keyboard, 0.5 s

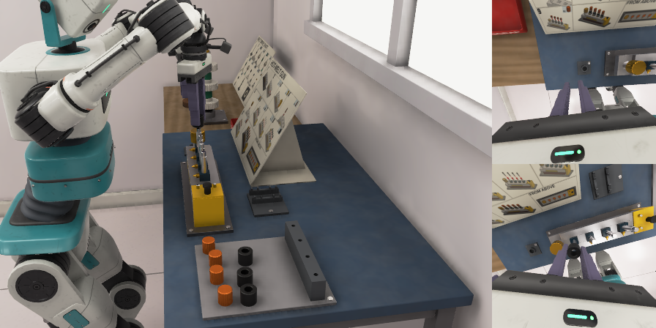R -134 447 1245, 1 100 0, -27 0 -96, 31. L -197 448 1488, 0 100 0, 24 0 -97, 21. Base. Camera 627, 0 43 90, 100 1 0

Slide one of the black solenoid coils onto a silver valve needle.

R> d1 f12 x10
